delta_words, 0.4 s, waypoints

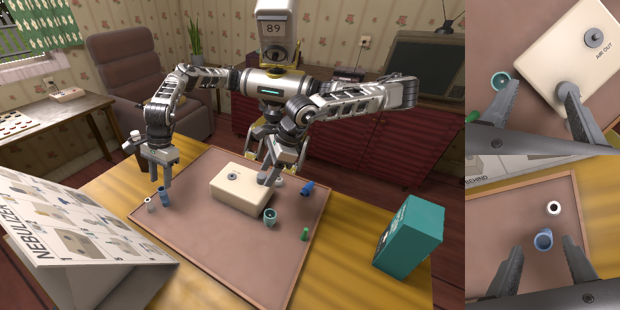R -235 466 476, -14 97 -22, -84 0 54, 48. L 86 433 459, -33 94 -4, -4 3 100, 58. Base. Camera 584, -2 62 79, 100 3 0

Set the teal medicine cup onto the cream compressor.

R right 0 L right 8 down 67 near 70 tipnear 1 cw 20 tipright 20 B500500500
